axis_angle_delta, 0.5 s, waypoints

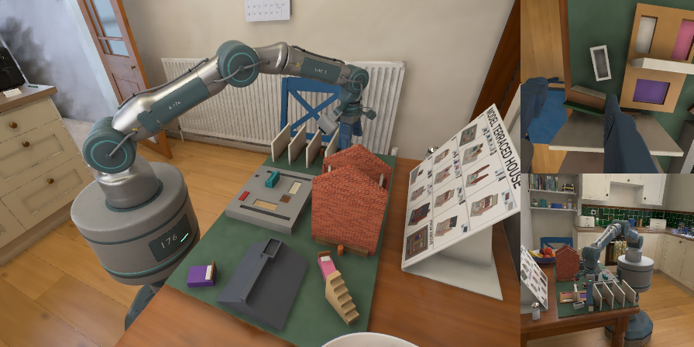R 485 592 816, 1 1 -100, -7 -100 -1, 84. Base. Camera 774 -278 1341, -52 63 -57, 81 58 -9

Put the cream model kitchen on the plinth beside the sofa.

position: 0.1 0.2 -3.2
